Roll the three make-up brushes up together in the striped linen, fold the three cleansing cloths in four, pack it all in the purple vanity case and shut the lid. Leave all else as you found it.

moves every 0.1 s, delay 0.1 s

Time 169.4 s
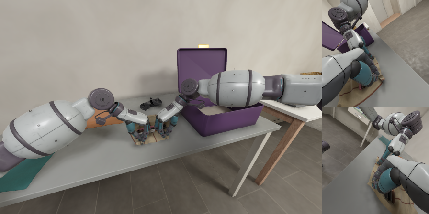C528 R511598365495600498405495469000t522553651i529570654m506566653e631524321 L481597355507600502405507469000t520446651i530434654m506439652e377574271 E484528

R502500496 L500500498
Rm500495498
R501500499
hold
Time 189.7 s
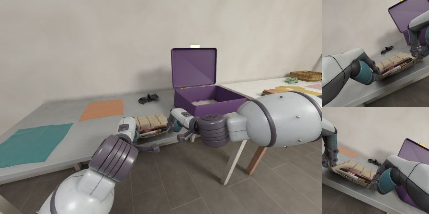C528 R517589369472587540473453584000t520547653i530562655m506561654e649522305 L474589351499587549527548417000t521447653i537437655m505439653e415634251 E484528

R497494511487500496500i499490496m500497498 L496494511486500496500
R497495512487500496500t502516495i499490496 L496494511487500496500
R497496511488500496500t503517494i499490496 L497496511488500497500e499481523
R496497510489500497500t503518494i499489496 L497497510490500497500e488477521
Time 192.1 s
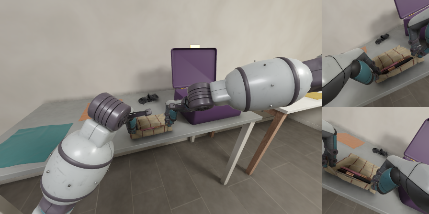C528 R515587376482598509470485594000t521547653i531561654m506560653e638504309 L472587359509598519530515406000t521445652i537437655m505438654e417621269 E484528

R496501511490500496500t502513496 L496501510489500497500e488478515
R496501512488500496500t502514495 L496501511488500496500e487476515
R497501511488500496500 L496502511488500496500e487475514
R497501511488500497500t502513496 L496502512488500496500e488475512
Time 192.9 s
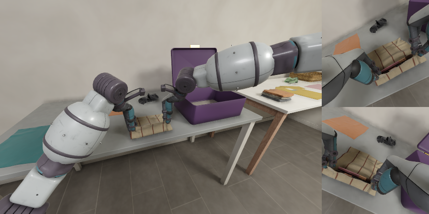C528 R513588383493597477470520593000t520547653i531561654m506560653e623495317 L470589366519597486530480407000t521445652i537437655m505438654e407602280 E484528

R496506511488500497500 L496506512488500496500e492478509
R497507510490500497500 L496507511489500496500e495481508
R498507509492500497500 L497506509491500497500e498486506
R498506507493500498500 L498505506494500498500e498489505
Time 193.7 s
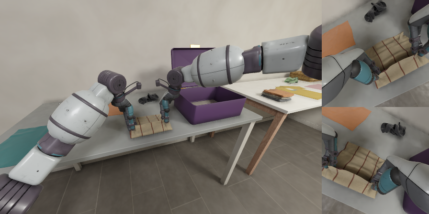C528 R511592389500590456472543586000t520547653i531561654m506560653e610499326 L468593371526590465528458414000t521445652i537437655m505438654e403589286 E484528

R500500500
L500500500
hold
hold
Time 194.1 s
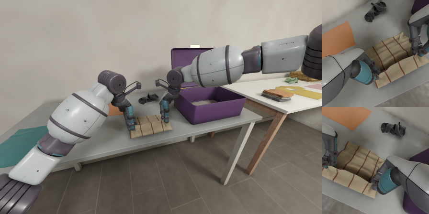C528 R511592389500590456472542586000t520547653i531561654m506560653e609499326 L468592371526590464528458414000t521445652i537437655m505438654e403589286 E484528

R500500501 L500500500
hold
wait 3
R500500501t502511497i499494498m501500500 L499501501t503480491i492516493m501505497e497497500
R500500502t502508498i499499499m500502500 L499501502t502489496i493510496m501502499e494493500
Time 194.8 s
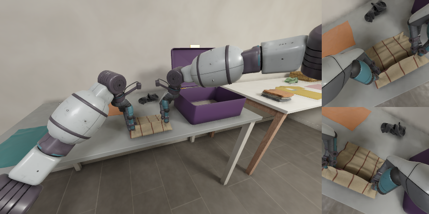C528 R511592389500590456472542586000t520547653i531561654m506560653e609499326 L468593371526590464528458414000t521445652i537437655m505438654e403589286 E484528

R499501503t501501499i499507500m500509501 L499501503t501503500i495499499m501496500e492491500
R499501504t501502500i499506500m500506501 L498502504t502505501i498500499m501499500e493490500
R499501505t502498500i499509499m500509501 L498501505t502509502i497496499m501496500e493491500
R499501505t502498501m500503501 L499500505t503506502i498499499m500499500e494490501
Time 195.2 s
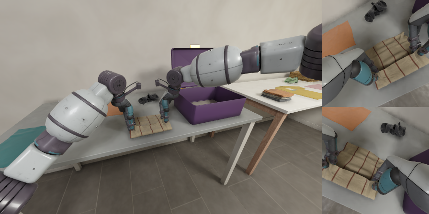C528 R511593390500590456472542586000t520548653i530566655m506567654e609500327 L467593373526590464528458414000t519447652i531433656m506433655e401585286 E484528

R499502503t501495500i500507500m500505500 L499501504t503508501i498495499m500495500e494491500
R499501503t500493500i500507500m500506500 L499501503t501507500i500493500m500494500e494491500
R499501503t500490500i500508501m500509500 L499501503t500508499i501491500m500491500e493491499
R499501503t500490500i500508500m500510500 L499502503t499509499i501490500m500490500e494491500
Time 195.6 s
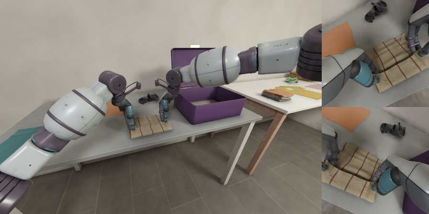C528 R510593392500590456472542586010t522543653i529574654m506573654e607500327 L467593374526590464528458414007t522456654i529429654m506429655e398581286 E484528

R498500505 L499501505t499508500i500492500m500491500e495490500
R497500507 L498500506t500505500e495489501
R497500508 L497499508e496488502
R498501509 L497500509e497490502
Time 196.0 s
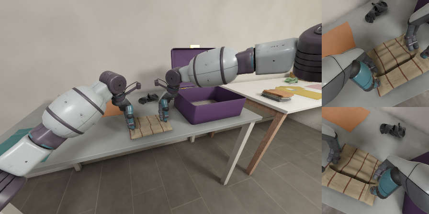C528 R509593394500590456472542586028t522534653i529582654m506582654e606501328 L466594376526590464528458414027t521465653i529418654m506418654e396577286 E484528

R497500509 L497499509e500492503
R497499508 L497499509e502495503
R497495508 L497496508
R498492507 L498492507
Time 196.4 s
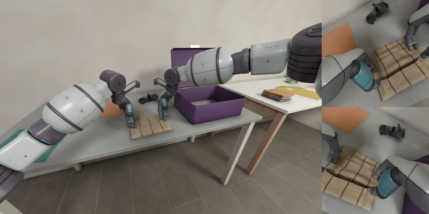C528 R508593398500590456472542586028t522534653i529582654m506583654e603502330 L465594380526590464528458414028t521466653i529418654m506418655e396573288 E484528

R499487505 L499487504
R499483503 L500483502
R500481501 L500482501
R500483500 L500483501
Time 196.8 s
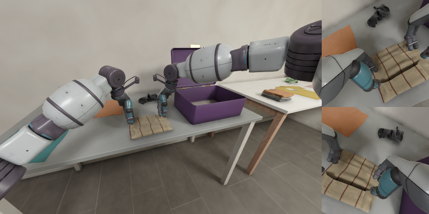C528 R507588400500590456472542586028t522534653i529582654m506583654e602500330 L464589382526590464528458414028t521466653i529418654m506417655e397570289 E484528

R500490500 L500490501
L500496500
hold
hold
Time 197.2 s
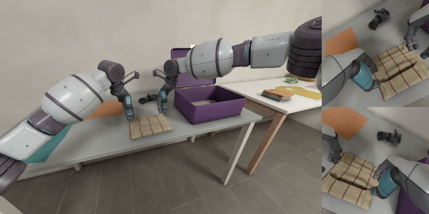C528 R507584400500590456472542586028t522534653i529582654m506583654e602499329 L464584382526590464528458414028t521466653i529418654m506417655e398568291 E484528

hold
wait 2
R500500499 L500500500
hold
L500499500
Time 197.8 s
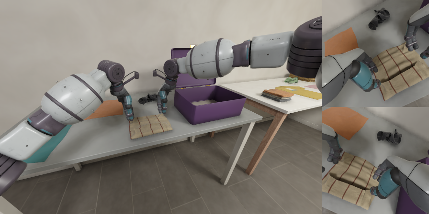C528 R507584400500590456472542586028t522534653i529582654m506583654e602498329 L464584382526590464528458414028t521466653i529418654m506417655e398568290 E484528

hold
hold
R500498498502500500500 L499499501502503499500
R500497496504499500500 L497496502504507499500
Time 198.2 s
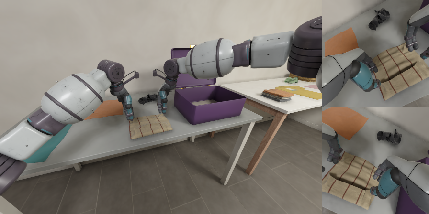C528 R507583400500590456472542586028t522534653i529582654m506583654e602498329 L464584382526590465528458414028t521466653i529418654m506417655e398568290 E484528

R500495493507499500500 L495494503506511498500
R500495491508499500500 L494492504507513497500
R499495490509499500500 L493493504507514497500
R499496490509499500500 L493492505508514497500
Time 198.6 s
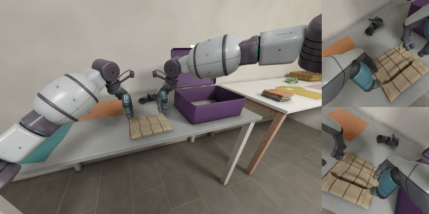C528 R507582397500594465471533590028t522534653i529582654m506583654e605495326 L462581384523592468512465407028t521466653i529418654m506417655e395568289 E484528

R499496490508499500500 L494493505508514497500e490501493
R499497489508499500500 L494494505508514497500
R498498488508499500500 L494495505508514497500
R498498487509499500500 L493496505508514497500
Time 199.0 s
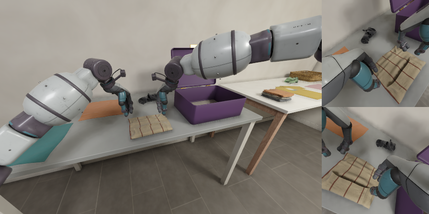C528 R507580393500597478469521593028t522534653i529582654m506583654e609491322 L459578386521595475490476403028t521466653i529418654m506417655e391568286 E484528

R498498487509499500500e510496493 L494497505507514497500
R499498487508499500500e512502495 L494498506507514497500
R499500488508498500500e512505496 L495499507508514497500
R499500488508498500500e511504496 L495500506508515497500
